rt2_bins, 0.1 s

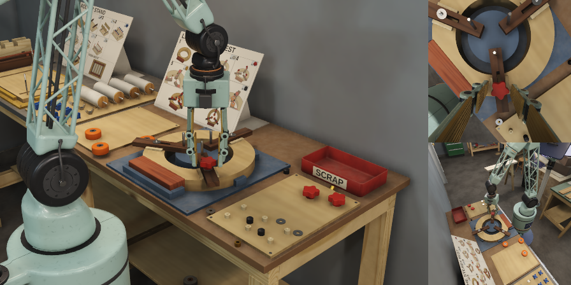R -51 -421 90, 0 0 -100, -71 -70 0, 58. Camera -1154 538 827, 67 -60 -43, -67 -74 -1

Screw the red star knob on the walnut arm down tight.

0 128 128 128 128 128 159 170
